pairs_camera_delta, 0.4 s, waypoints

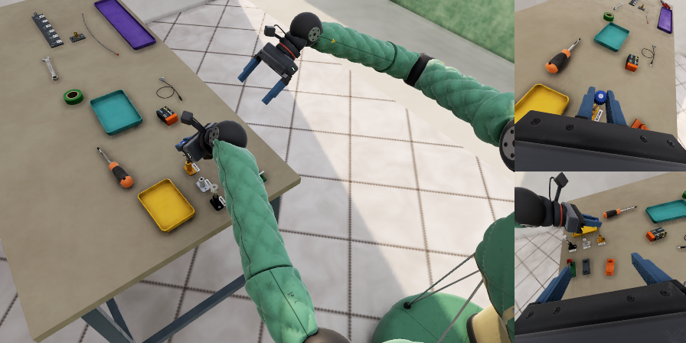R -8 -232 1025, -67 73 15, -57 -64 51, 108. L -201 -75 1008, -65 0 76, 60 -62 51, 20. Camera 1646, 0 -63 -78

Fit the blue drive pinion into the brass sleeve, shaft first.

R: position x=+0 y=+0 z=+0 | L: position x=+1 y=+2 z=+0 rotation rx=+0.5 ry=-0.7 rz=+0.6 grip=-20
